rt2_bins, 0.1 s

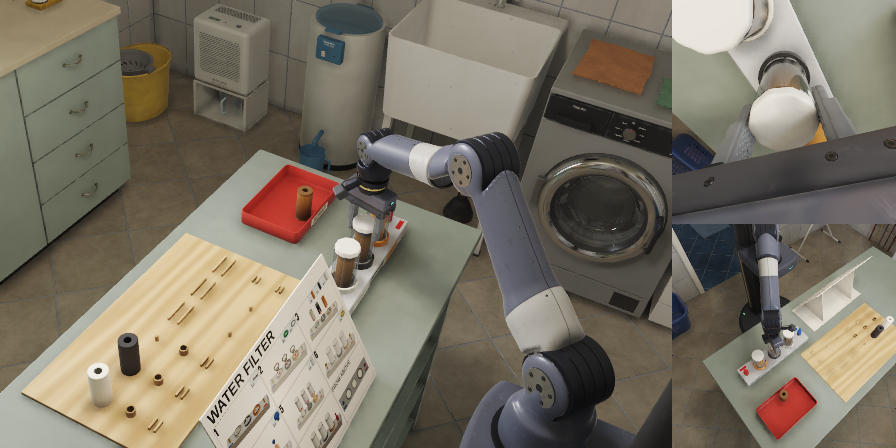R 545 -350 128, 0 0 -100, 97 -22 0, 55. Base. Camera 155 884 1198, 27 -72 -64, -90 -43 10

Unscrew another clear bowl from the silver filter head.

0 128 128 128 127 127 166 150 128 128 128
